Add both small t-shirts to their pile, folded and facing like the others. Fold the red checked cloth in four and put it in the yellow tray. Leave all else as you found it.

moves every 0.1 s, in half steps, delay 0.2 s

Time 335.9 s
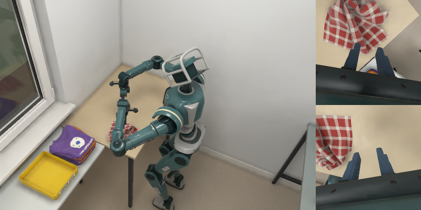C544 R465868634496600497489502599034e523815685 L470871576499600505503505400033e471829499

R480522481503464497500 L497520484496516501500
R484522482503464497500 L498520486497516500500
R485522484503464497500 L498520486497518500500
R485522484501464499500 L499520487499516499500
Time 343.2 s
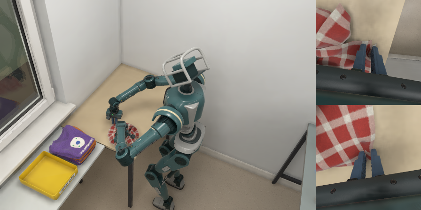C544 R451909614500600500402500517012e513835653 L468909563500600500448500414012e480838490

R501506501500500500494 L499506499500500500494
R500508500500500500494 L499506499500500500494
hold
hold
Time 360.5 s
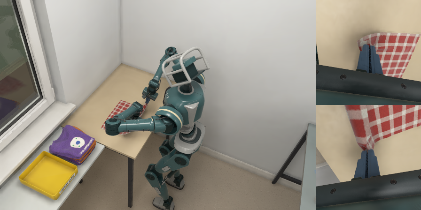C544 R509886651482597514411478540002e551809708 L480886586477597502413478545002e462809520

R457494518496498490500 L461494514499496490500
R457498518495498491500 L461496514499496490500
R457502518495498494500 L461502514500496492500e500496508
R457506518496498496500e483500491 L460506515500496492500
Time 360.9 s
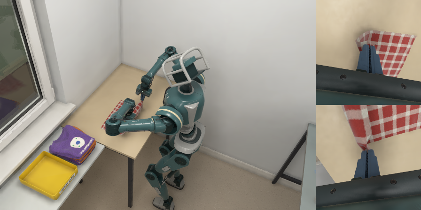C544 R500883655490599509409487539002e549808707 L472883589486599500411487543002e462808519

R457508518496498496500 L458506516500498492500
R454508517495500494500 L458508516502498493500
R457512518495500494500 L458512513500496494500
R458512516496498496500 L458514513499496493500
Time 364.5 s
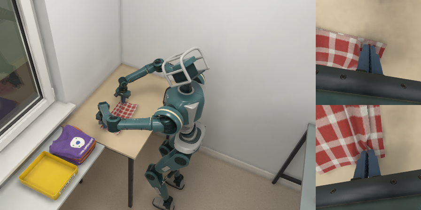C544 R462908669500600500407500537008e529825691 L435907603500600500407500537007e461824538

hold
hold
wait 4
R499480501 L500480500
R496462501500500500503 L499462501500500500504
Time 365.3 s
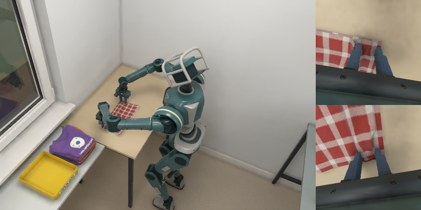C544 R462908669500600500407500537028e529825691 L435908603501600500407501537028e461824538

R496460501500504500500 L499458501501494501500
R497468500500512497500 L501468501501488501504
R493472495500522497500 L506472503503480503500
R489476488499530499503 L512476505504472504500
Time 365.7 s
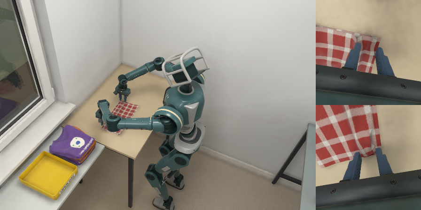C544 R461902669500600500407500538031e529822692 L435902603500600500407500536032e460821537

R487478485500534500500 L518478508505468506500
R484478482501534499500 L523480511505466506503
R481480476501534499500 L528480513505466506500e499480496
R480482472499534499503 L529482514505468506500
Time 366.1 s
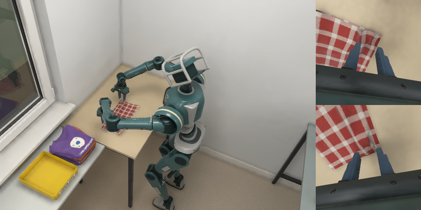C544 R459896667501600500417501556034e528820690 L437896604497600503401496517033e460818534

R480484469499534499500 L532486517505468506500
R480488469500534500500e477488472 L534488517504466504500
R482492471501534499500e479492471 L533490516506466503500
R483492472501534499500 L532492517507468505503
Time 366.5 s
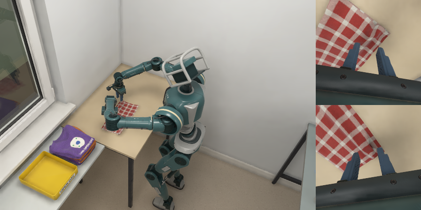C544 R455892662503600499435503576037e523818685 L443892607491599505401491492036e460814533

R486496472500534500500 L530496519507468505500
R487498474500532500500 L530498519507468505500
R489500475501532499500 L529500517507466502500
R487500474501532499500 L527502518508466500500
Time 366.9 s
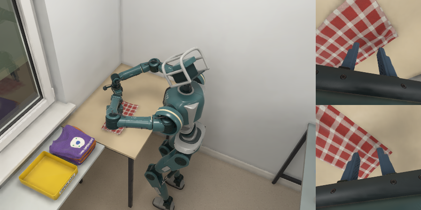C544 R452890655504600499456503590037e519817679 L450890611486599507406489467039e460813535

R489502475501534499500 L527502518510468502500
R489502475501532499500 L529502520510468502500
R489502475501532499500 L530504521508468500500
R489504475501532499500 L530506521508466500500e501500526
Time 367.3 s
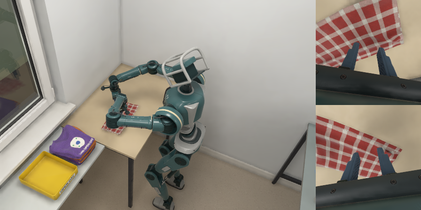C544 R449890650505600499477502597037e516818674 L456890614483598509416490447039e460814538

R490506474500532500500 L530506524510466502500e503504530
R490508474500532500500 L529506523508468503500
R491510475501534499500 L531510523508468503500
R490510474501534499500 L530510524510468502500
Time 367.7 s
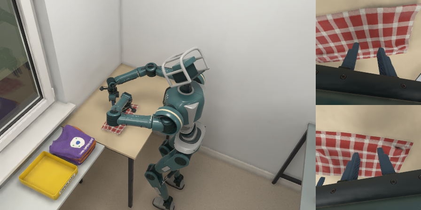C544 R447891644505600498504502600037e514819668 L463891620479597511434495425039e460815543

R491512475501532499500 L531514526510468502500
R493514477501530499500 L528514526508468500500
R495510486500518500500 L518508516506480500500
R497502494500506500500
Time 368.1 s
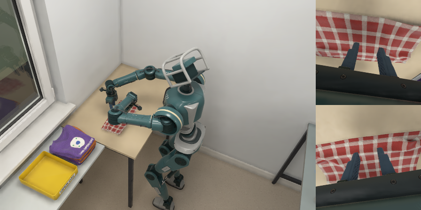C544 R445893639506600497526501596037e512822661 L469893624475596512452499413039e461819549

hold
hold
R501518499 L504518499499500499500
R504534496 L507534499499500496500
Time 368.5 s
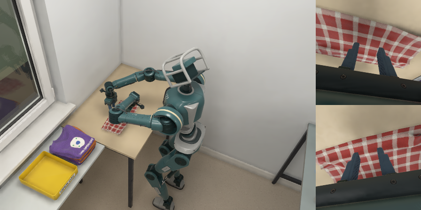C544 R444895637507600497537500593037e511823659 L472895627473596512462501407039e462821552

R506542492 L508542500497500494500
R505540493 L507538502499498496500
R506540495499498501500 L508538500499498496500
R506538495 L507536502499500496500
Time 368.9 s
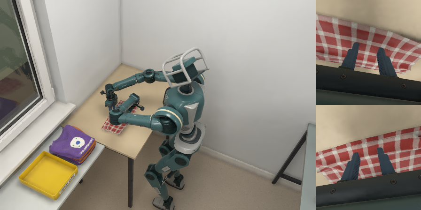C544 R445901636507600497537500593037e511826657 L473901627476596511463501407039e463824553

R503522497 L504524502
R501508499
R500500500
hold
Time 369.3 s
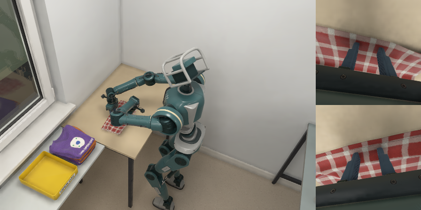C544 R446908635506600496536501593037e512830656 L474908627478597510463501407039e464829554

hold
R500502500 L500502500
R500506500 L500506500
R500508500 L500508500
R501508499 L497506500
R501508499 L497508500
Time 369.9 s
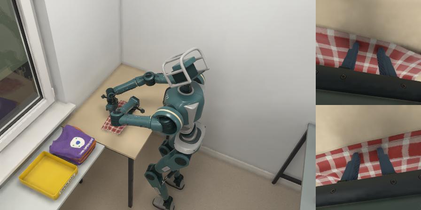C544 R446909635506600496536501593037e512830656 L474908627478597510463502407039e464829554

R501510499500500500496 L497508500500500500494
hold
L500506500
hold
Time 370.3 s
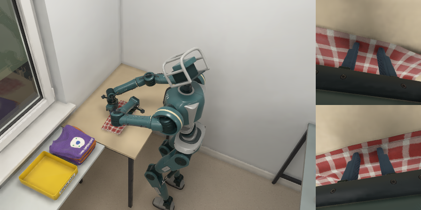C544 R446909634505600496536501593033e512831656 L474909627478597510463501407034e464829554

R501508501501500499494 L500508500500500500495
hold
hold
L500506500500500497500
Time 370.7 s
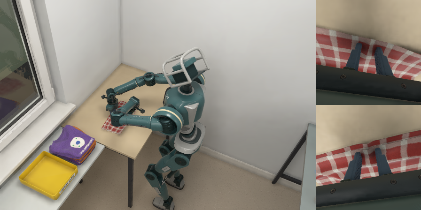C544 R446909634505600497537501593028e512831656 L474909627477597510463501407028e464829555

R501508501499500499495 L500508500500500497494
hold
R501510501501500499494 L500506500500500500495
hold
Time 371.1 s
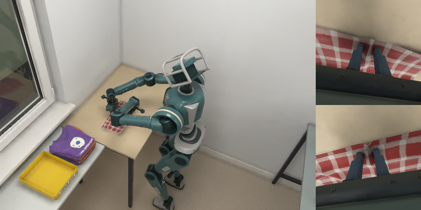C544 R446909634505600497537501593024e512831656 L474909627478597510463501407024e464829554

R503508500500500497495 L500508500500500500494
hold
R501508501500500500494 L500508500500500497494
R501510501500500500494 L500508500500500497494
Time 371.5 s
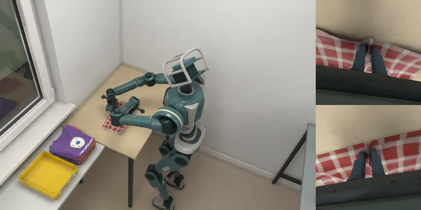C544 R446909634506600497536501593013e512831655 L474909627477597510463501407013e464829555

R503508503500500497495
L499508499500500500495
R501510501500500500500
hold
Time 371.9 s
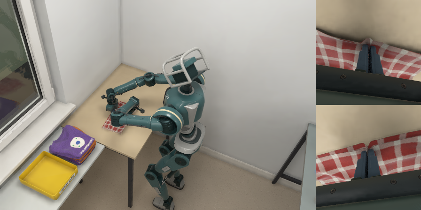C544 R446909634505600497537501593003e512831655 L474909628478597511463502407004e464830554

hold
R501508501
hold
hold
hold
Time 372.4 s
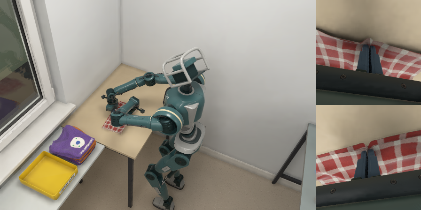C544 R446909634505600497536501593002e512831656 L474909628478597511463502407002e464830554

hold
R503492500 L499490499
R503474500 L499472499
R499460501 L499460501
R500456500 L500458500
R500458500 L500458500
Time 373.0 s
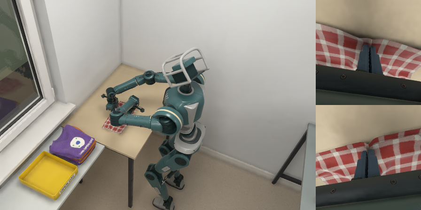C544 R446907635506600497536501593002e512829658 L474906627478597511463502407002e464828554

R500460500 L500460500
R499460499 L500460500
R500460500 L500458500
R500458500 L500458500
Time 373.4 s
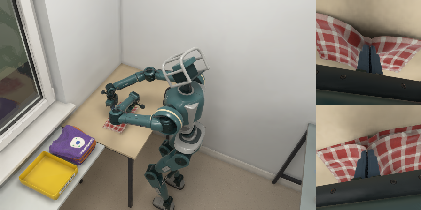C544 R446896634506600497536501593002e512823661 L474896627478597511463502407002e463823553

R500462500 L500462503e499474501
R500476500 L500478500
L500494500
hold
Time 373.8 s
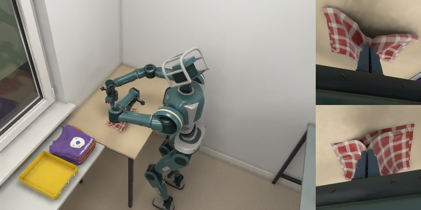C544 R446888634506600497536501593002e512818663 L474887628478597511463502407002e462818552

hold
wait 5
R500502500 L500502500
R500512500 L500510500
R500522500 L500522500
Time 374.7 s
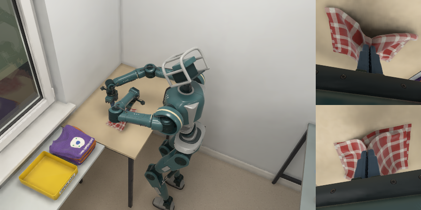C544 R446888635506600497536501593002e512818663 L474887628478597511463502407002e462817552

R500526500 L500528500
R500528500 L500528500
R500528500 L500526500
R500526500 L500526500
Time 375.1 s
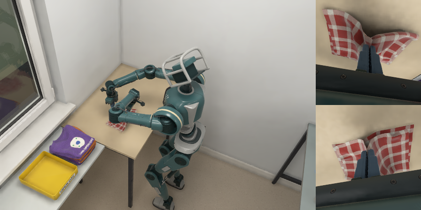C544 R446891634506600497536501593002e512820662 L474891628478597510463502407002e462820552

R500526500 L500526500
R500526500 L500526500
R501526499 L500526500
R501528499 L501526499
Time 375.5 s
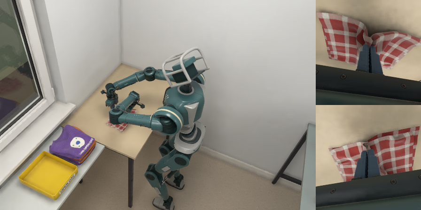C544 R446897634506600497536501593002e512823660 L474897628478597510463502407002e463823553

R500526500 L501526499
R501526501 L500528500
R500526503 L501528501
R499526501 L501524501
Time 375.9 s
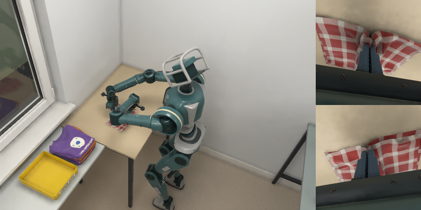C544 R446903634506600497536501593002e512827658 L474902627478597510463502407002e463826553

R500516500 L500514500
R500506500
hold
hold
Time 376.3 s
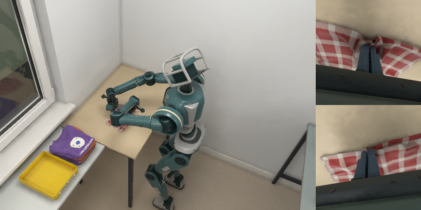C544 R446908634506600497536501593002e512830656 L474907628478597511463502407002e464829554

R500500500500500500525 L500502500500500500526
hold
hold
hold
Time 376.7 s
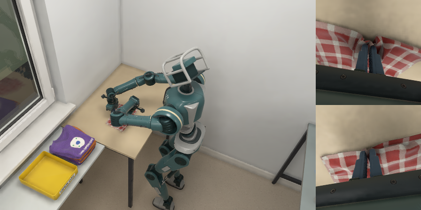C544 R446908634506600497536501593008e512830657 L474907628478597511463502407006e464829554

hold
hold
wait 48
R499480501 L503480497
R496460501500500500503 L506460497500498500503
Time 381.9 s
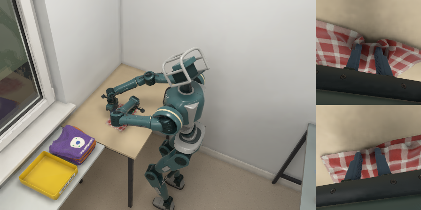C544 R446908634506600497536501593027e512830657 L474907628478597511463502407028e464829554

R496454501 L506456497e494468500
R500462500500498500505 L506462497499502499507e496470501
R500470503500490500500 L501472499496510498500e496480496
R503478506500482500506 L497478497496520498506
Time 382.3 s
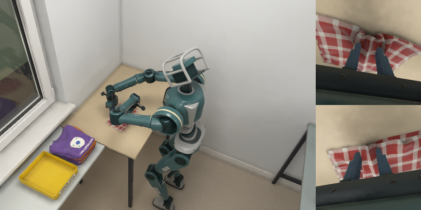C544 R446901635506600497536501593030e512826659 L475901627478597511463502407031e463825553

R505484509500474500500 L493484493493526498500
R509486513499470501506 L489484488493532498506
R513486518499468501500 L482486484493534498500
R515486519499468501506 L481488479492532497506
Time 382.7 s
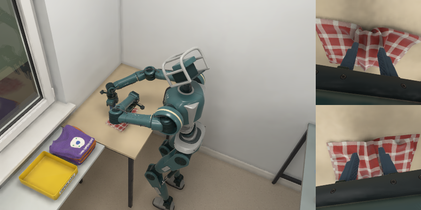C544 R446896636506600498524501597041e512822662 L475896626480598510452499412041e462821552

R516488521500468500500 L479490476492532497500
R517490525500468500506 L477490478493534498506
R519492524499468501500 L477492478493534498500
R519494521499468501505 L476494479492532497506
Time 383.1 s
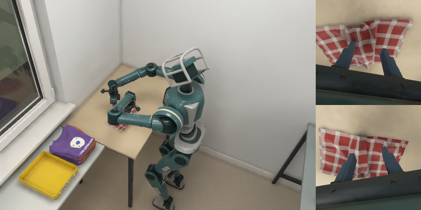C544 R449893640505600498500502600053e514820669 L471893622484598509431495427053e461818547

R517496519499468501500 L477496480492532497500
R516498518500468500506 L480496483493534498505
R516498515500468500500 L482498486493534498500
R515500511500468500504 L482500489494534497505
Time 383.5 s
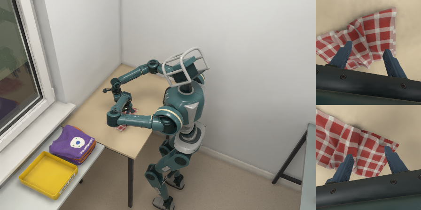C544 R453891645503600499473502596069e518818676 L465891617489599506414493450069e460816542

R514502509499470501500 L483504491494534497500
R515504508499470501505 L485504492497532497505
R518506508500470500500 L485506492497532497500
R519506507500470500505 L483506493497534497504
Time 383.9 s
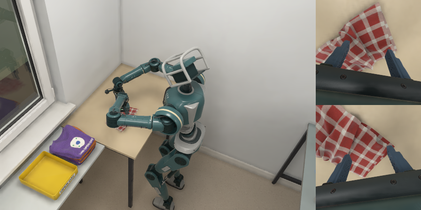C544 R457892648503600499451502587079e520817681 L462892615492600505404493474079e460815540

R520508504500470500500 L483508493496534496500e500496503
R520510504500470500505 L485510495496534496505
R521512503500470500500 L485510498496534498500
R521512503500470503505 L486512496496534498505
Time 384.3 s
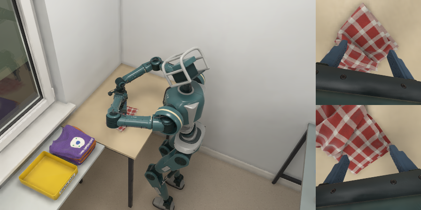C544 R460893649502600500435502576085e523817684 L458893613495600504400495496084e460815539

R520514501500470503500 L486514496497534497500
R521516500500470500505 L485516498496534496505
R523518496500468500500 L483516499496532496500
R523518490500468503500 L482516500496528496500
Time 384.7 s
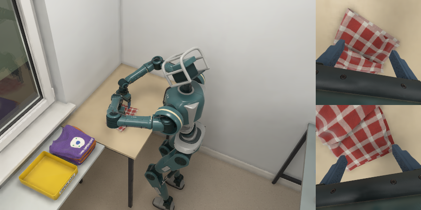C544 R465896650501600500418501557099e526818688 L455896613498600502403498525098e460817540

R516512488501476504500 L484510501496514496500
hold
hold
hold
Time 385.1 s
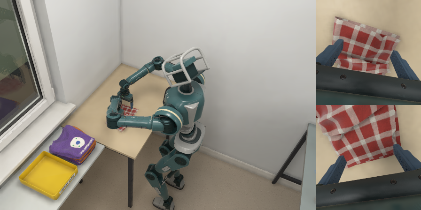C544 R468899650504600498411505546100e527820689 L453899613497600503411496546099e460818540

R504502496507496510500 L493500495492498491500
R506502497508500512500 L492500494491508490500
R506504500509504513500 L492502494489512488500
R503504500508506515500 L493504495491512490500
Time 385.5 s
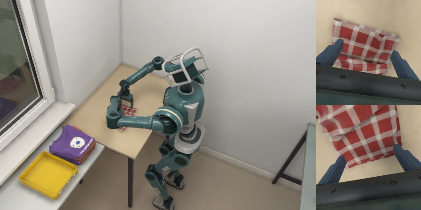C544 R469899650503600498412504547100e527820690 L453899612497600502414497550099e460818540

R503506500506504513500 L496506496492510491500
R501508499507504510500e504494504 L496508496493508490500
R503514500504502507500e501496501 L497514497
R501524501 L499522499496496496500
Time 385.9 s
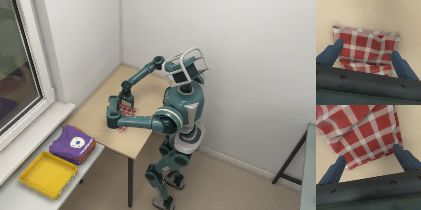C544 R470900650499600501416498554100e528819691 L452900611501600499421501562099e460819541

R501534501 L500534500
R501538501 L500536500
R500524497 L499524499
R500508497 L497508500
